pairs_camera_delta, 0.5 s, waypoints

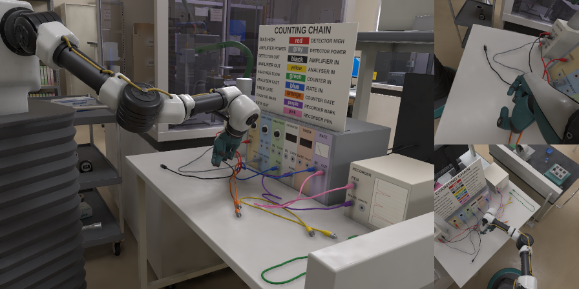R -11 70 1174, -33 94 8, -11 -13 98, 16, tips 17 25 106, 17 69 108, 6 44 74, -10 40 66, -22 39 60. Base. Camera 1266, 3 -96 -27

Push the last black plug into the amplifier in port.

position x=-58 y=-51 z=+68 rotation rx=-7.3 ry=+21.2 rz=+6.1 grip=-1 thumb thumb_x=+0 thumb_y=+0 thumb_z=+0 index index_x=-1 index_y=+0 index_z=-1 middle middle_x=+0 middle_y=+0 middle_z=-1 ring ring_x=+0 ring_y=+0 ring_z=-1 little little_x=+0 little_y=+0 little_z=+0 | base forward=+0 left=+0 turn_left=+0.0
